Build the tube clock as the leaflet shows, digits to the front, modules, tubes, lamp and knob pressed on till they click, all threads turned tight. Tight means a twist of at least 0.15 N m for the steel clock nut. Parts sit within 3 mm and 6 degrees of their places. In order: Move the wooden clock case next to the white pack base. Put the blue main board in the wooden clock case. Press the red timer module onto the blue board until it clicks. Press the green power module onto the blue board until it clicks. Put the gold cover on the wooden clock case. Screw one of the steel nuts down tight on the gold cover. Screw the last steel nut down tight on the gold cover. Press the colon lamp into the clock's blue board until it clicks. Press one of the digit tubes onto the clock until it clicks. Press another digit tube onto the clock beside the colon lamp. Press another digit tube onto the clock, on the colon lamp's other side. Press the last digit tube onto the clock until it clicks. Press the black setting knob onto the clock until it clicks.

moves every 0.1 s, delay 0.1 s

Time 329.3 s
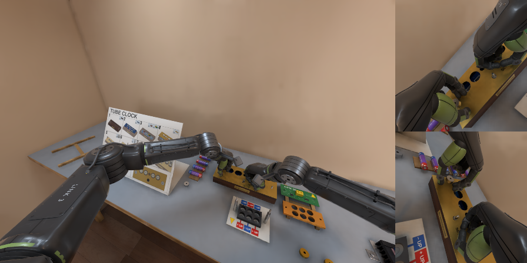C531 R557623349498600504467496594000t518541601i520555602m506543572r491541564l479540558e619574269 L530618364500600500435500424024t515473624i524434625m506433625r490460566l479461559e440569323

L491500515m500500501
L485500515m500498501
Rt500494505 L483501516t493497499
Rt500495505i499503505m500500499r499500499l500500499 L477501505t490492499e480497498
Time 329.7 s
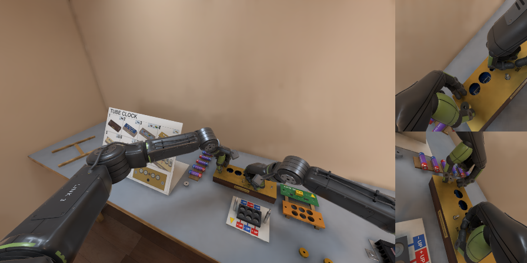C531 R557623350498600504467496594000t518541601i520556602m506543572r491541564l479540558e618574269 L527618370500600500435500424032t521481625i524434625m506434625r490460566l479461559e442569323

Rt500497504i499501504m500500497r499500497l500500498 L475500489t493489498
L491500482t499497500
Rt500496504i499503505m500500497r500500497l501501498 L512500483t502500500
Rm500500497r500501498l500501498 L524501479
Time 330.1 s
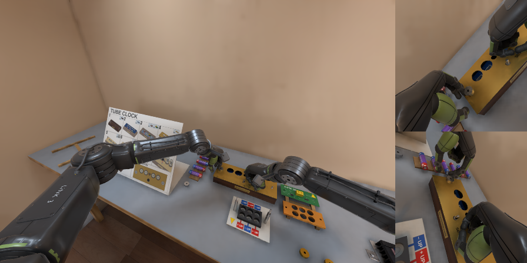C531 R558623349498600504467496594000t518540601i520555602m506544569r490541561l478540556e619574269 L521618367499600501436501424023t513471624i523432626m506434625r490460566l479461559e434569322

Ri499504505m500500499 L527501477t502501500
Rt500495505r500501500l500499500 L522501497i500509498
Rm500500502r500500501l501499501 L517501518t500501500i500502499m501509497
Ri499504505m500500502r500499502l501499502 L503500523m500503499
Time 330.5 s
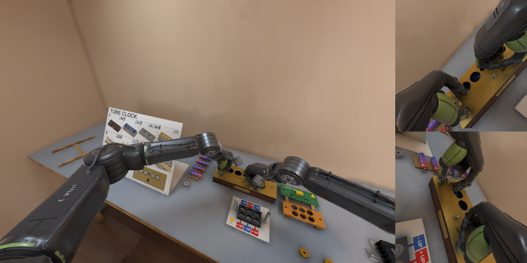C531 R557623349498600504467495594000t518540601i520555602m506544568r490542560l478540555e619574269 L530618364499600500435500424024t515472624i524435625m506432626r490460566l479461559e440569323

Rm500500502r500499502 L491500515i500499501
Rm500500502 L485500515
Rm500500502r500500501l500500501 L484501516t494496499m500499500e492496500
Rt500495505m500500501 L478500505t492491499
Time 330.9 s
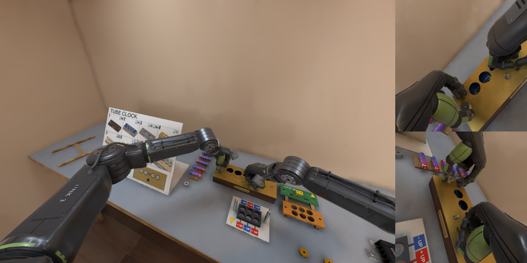C531 R557623350498600504467496594000t518541601i520556602m506543570r490541562l479539556e619574269 L527618370499600500435500424032t519481625i524434626m506434625r490460566l479461559e442570323

Ri499503505m500500499r500500499l500501500 L476500488t495490498
Rl500501499 L491501481t500498500
Rm500500498 L512500483
Rt500495505 L524501480i501502499
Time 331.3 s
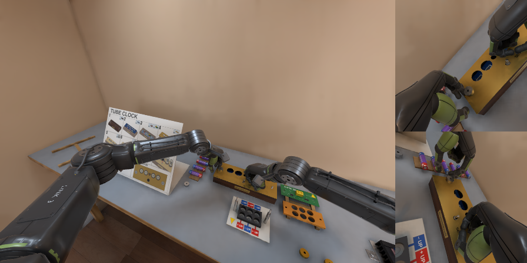C531 R558623349498600504467496594000t518540601i520555602m506543570r490541562l478540556e619574269 L521618367499600501436501424024t513471624i523431626m506433625r490460566l479461559e434569322

Rt500495505m500501500 L527501477t501501500i501506498
Ri499505506m500500501r500500501 L522501497i500509498m500504499
Rm500500502l501499501 L517501519i500502499m500509498
Rt500494505 L503500523i500500501
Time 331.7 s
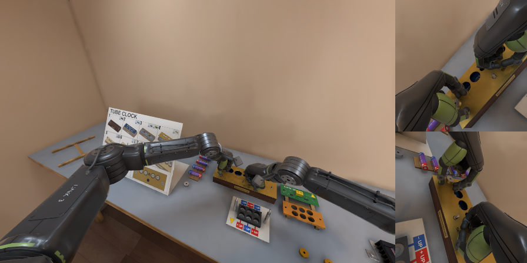C531 R557623349498600504467495594000t518540601i520556602m506544569r490541562l478540556e619574269 L530618364499600500435500424024t515472624i524435625m506432625r490460566l479461559e440570323

Rr500500501 L491500515m500501500
Rm500500501r500500501l500500501 L485500515
L483501517t493497500e491495500
Rt500495505i499503505 L478500505t492492499e480496498
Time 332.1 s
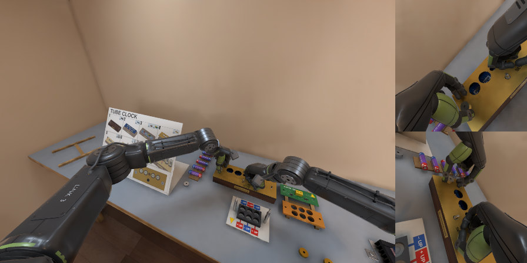C531 R557623350498600504467496594000t518541601i520556602m506543571r490541563l479539557e618574269 L527618370499600500435500424031t520481625i524434626m506435625r490460566l479461559e442570323

Ri499502505m500500498r500500498l500500498 L476500488t495490498m500499500
Rt500496504m500500497 L492500481t500498499
Ri499503505r500500497 L512500483
Rt500495504r500501499l501501499 L524501480i501501499
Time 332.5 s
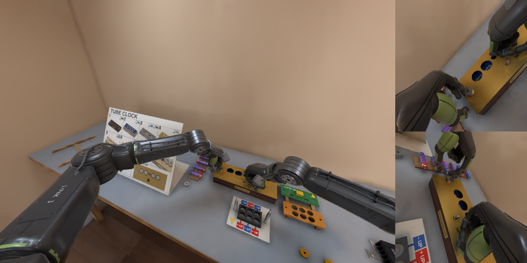C531 R558623349498600504467496594000t518540601i520555602m506543569r490541561l478539556e619574269 L521618367499600501436501424024t513471624i523431626m506434625r490460566l479461559e434569322

Rt500495505i499505506 L526501477i501506498
Rm500500501r500500501l501500500 L521501497t501501501i500509498
Rl500500501 L517501518i500502499m501509498
Rm500500502r500499502 L504500523
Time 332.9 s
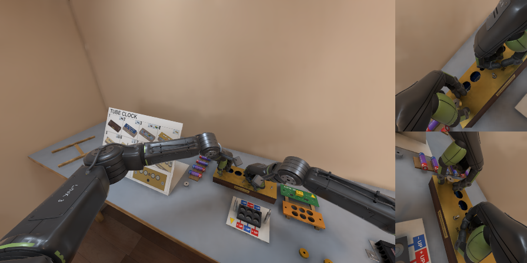C531 R557623349498600504467495594000t518540601i520555602m507543569r490541561l479540555e619574269 L530618364499600500435500424024t515473624i524435625m506432625r490460566l479461559e440570323

Rm500500502l500500502 L491500516i500499501m500501500
L485500515t498497499i500499501
Rr500500501 L485501516t494495498
Rm500500501 L485500507t492491498m500499500e487497499
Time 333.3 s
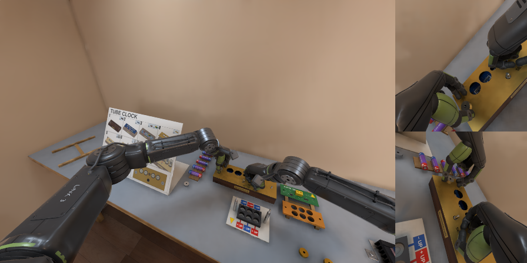C531 R557623350498600504467496594000t518540601i520556602m507543571r490540563l479540557e619574269 L527618371499600500435500424032t519481626i524434626m506434625r490460566l479461559e442570323

L486500494t495490498e482497498
L490500492t500498500e486498498
Lt502501500
Lt502502501
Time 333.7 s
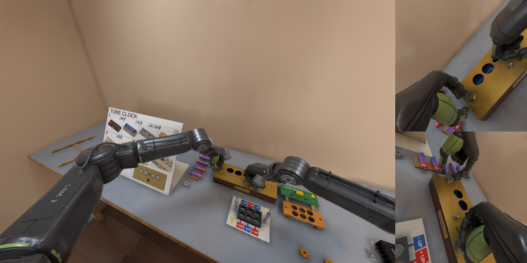C531 R557623349498600504467496594000t518540601i520555602m507543571r490540563l479540557e619574269 L522618369500600501435500424022t513471624i524434626m506434625r490460566l479461559e436569322

hold
hold
Rt500494505
hold
Rr500500501 L501501501
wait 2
Rt500495505r500500499
Rm500500499
Rl500500499 L502500495
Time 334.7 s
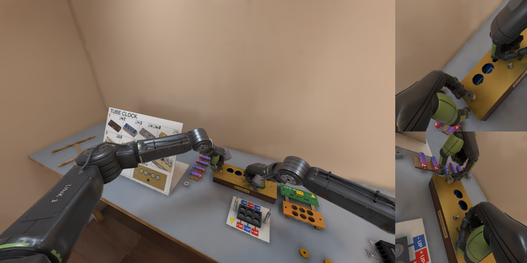C531 R557623349498600504467496594000t518540601i520555602m507543571r490540564l479540557e619574269 L522618369500600500435500424024t515473625i524434626m506434625r490460566l479461559e436569322

L505500486
L510500480500499501500
Rt500494505 L516501476i500504499
Rm500500501l501500501 L519501488i499508499
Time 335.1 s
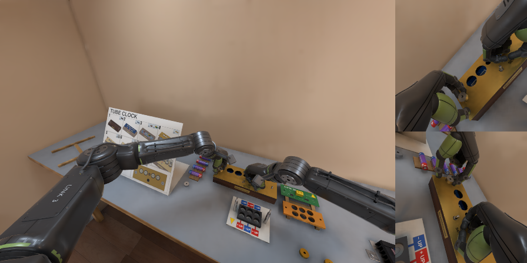C531 R557623349498600504467496594000t518540601i520555602m507543570r490540563l478540557e619574268 L525618364499600501436500423029t515473625i524429626m506428626r490460566l479461559e436569322

L520501510i500503499m501510498
Rr500500501 L510500524499500500500m500508499
L496500520i500499500m500502500
Rt500495505 L487500514m500499500
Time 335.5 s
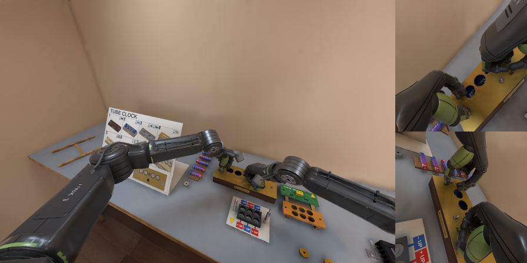C531 R557623349498600504467496594000t518540601i520555602m507543571r490540563l479540557e618574269 L531618367499600500435499424025t517475625i524435625m507435625r490460566l479461559e444569323

Rr500500499l500500499 L484501517t496497499
Ri499503505m500500499 L481501511t492494498
Rr500501498 L474500496t492489498e473497497
Ri499504505 L482500484t497495499
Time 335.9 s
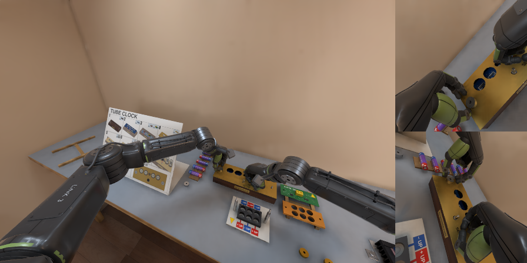C531 R557623349498600504467496594000t518540601i520555602m507543571r491540563l479540557e619574269 L524618371499600500435499424025t515474624i524434625m507434625r490460566l479461559e440569323

L503500483t501500500
Rr499500500 L519501482
Rt500494505r499500501 L526501476
Rm500500501l500500501 L522501487i501510498
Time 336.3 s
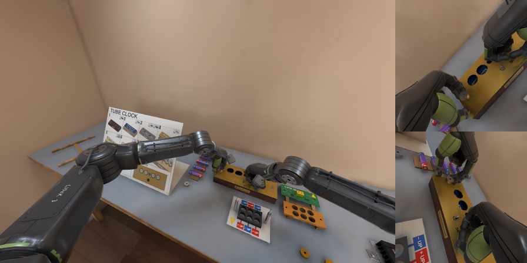C531 R557623349498600504467496594000t518540601i520555602m507543570r490541562l479540557e619574268 L525618364499600501436500423029t515472624i524427627m506429626r490460566l479461559e436569322

L520501509m500508498
Rr500500501 L510501524i500501500m500507498
Rt500495505 L497500519m500502499
Rt500496505i499503505m500501499r500500499l500500499 L488500514m500500501
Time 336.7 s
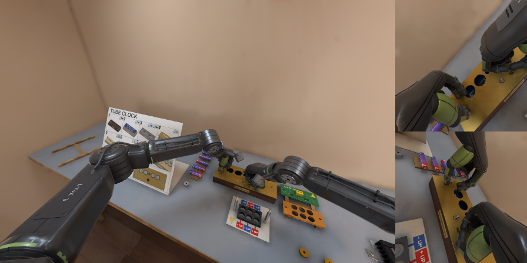C531 R557623349498600504467496594000t518540601i520555602m507543571r490541563l479540557e618574269 L531618367499600500435499424026t517475625i524435625m506435625r490460566l479461559e444569323

Rm500500498r500500498l500500498 L485501517i500499500m500499501
Rm500500497r500500497 L481501511t493493499e486497499
Rt500495505m500500498 L474500496t493488499e473496497
Rt500494505i499503505 L483500483t498494499
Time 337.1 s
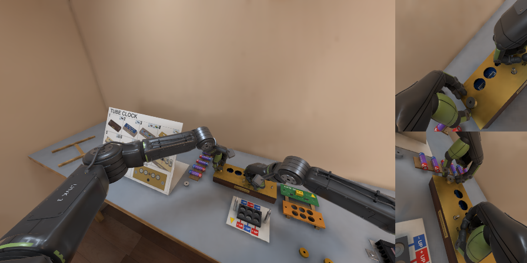C531 R557623349498600504467496594000t518541601i520556602m507543569r490541561l478540556e619574269 L523618371499600500435500424026t515474624i524434625m506434626r490460566l479461559e440569323

Ri499504505m500500501r500500501 L503500482t501499500
Rl501500501 L519501482t502502500
Rm500500502r500500502 L526501476i501505499
L522501487i500510498
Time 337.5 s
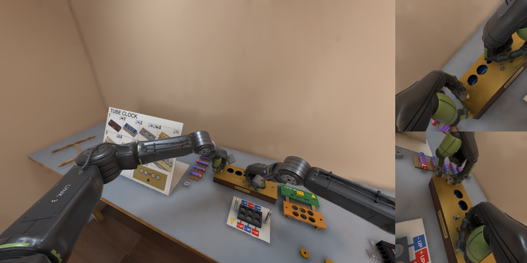C531 R557623349498600504467496594000t518540601i520555602m507543569r490541562l479540556e619574268 L525618364499600501436500423028t515472624i524427626m506430627r490460566l479461559e436569322

Rm500500502l500500501 L521502508i500506499m501508498
Rt500494505r500500501 L510501524i500501500m500507497
L497500519i500499500m500501499
Rr500500501 L488500514
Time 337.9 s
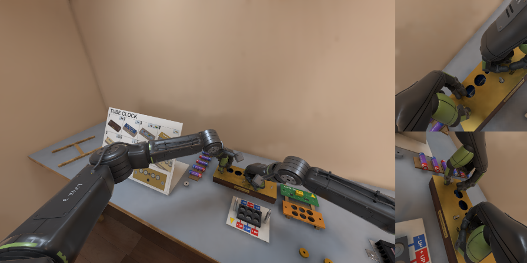C531 R557623349498600504467496594000t518540601i520555602m507543571r490541563l478540557e618574269 L531618367499600500435499424025t517475625i524435625m506435625r490460566l479461559e443569323

Rt500495505 L485501517t496497500
Rt500496505i499502505m500500499r500500499l501500499 L481501511t493493499i500499501
Rt500497504m500500497r500500497l501500498 L475500495t493489498e471497496
Rt500496504 L483500483t498495499
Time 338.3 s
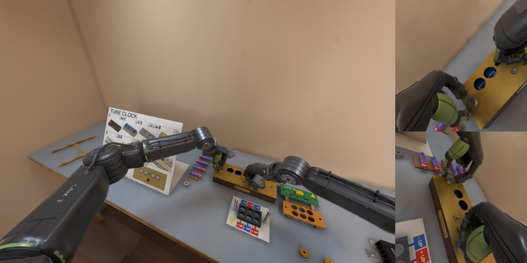C531 R557623349498600504467496594000t518540601i520555602m507543571r490541563l479540557e619574269 L523618371499600500435499424025t515474625i524433625m506434625r490460566l479461559e440570323

Ri499503505m500500497r500500497l500500498 L503500483t501500500
Rt500495504m500501498r500501499 L519501482i500502499
Rt500495505m500501500 L526501476
Ri498505506r500500501l500500501 L523501487i500511498
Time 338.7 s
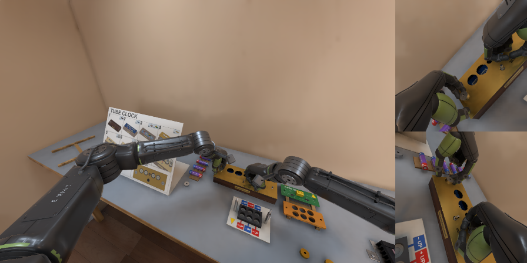C531 R557623349498600504467496594000t518539601i520555602m507544567r490541560l479540555e619574268 L524618364499600501436500423029t515472624i524427626m506430626r490460566l479461559e436569322

Rm500500502r500500502 L521502508
Rm499499502l501500502 L510501523i500501500m500507499
Rt500494505m499499502r500500502 L496500519m500501500
Rm500500502 L488500514i500498500
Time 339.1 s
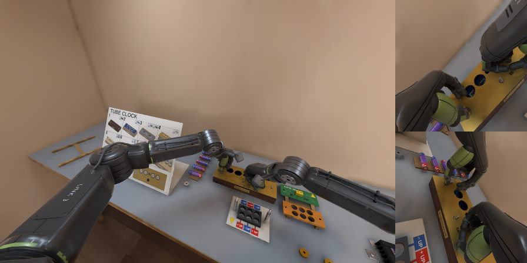C531 R557623349498600504467495594000t517540601i520555602m506544569r490541562l479540556e618574269 L531618367499600500435499424025t517475625i524435625m506434625r490460566l479461559e443569323

Rl500500501 L485501517
Rr500500501 L485500513t493493499i500499500e489497499
Rt500494505 L485500500t493489498e482495498
Rt500495505i499504505 L488500491t498494499e484499498
